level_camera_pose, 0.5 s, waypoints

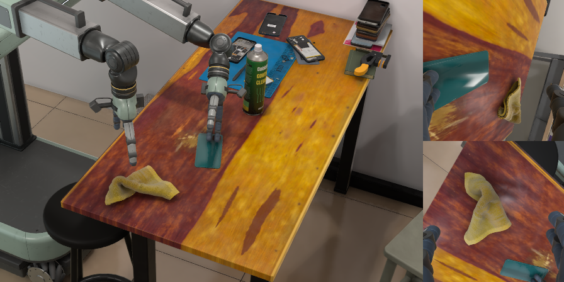R -175 1103 1373, 0 100 -1, -29 1 96, 126, tips 0 -75 145, 12 74 146, -12 74 146. L 40 1180 1525, -9 63 -77, -7 -78 -62, 126, tips 0 75 146, 12 -74 147, -12 -75 146. Camera 1254, 2 62 78, 100 -3 0
R456776593500600499471501596126t500500500i500500500m500500500 L510795631491563423493422438126t500500500i500500500m500500500

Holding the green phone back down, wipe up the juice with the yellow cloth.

R455770595500600500471500596126t500499500 L510796631491562422494422438126i500495498m500495498
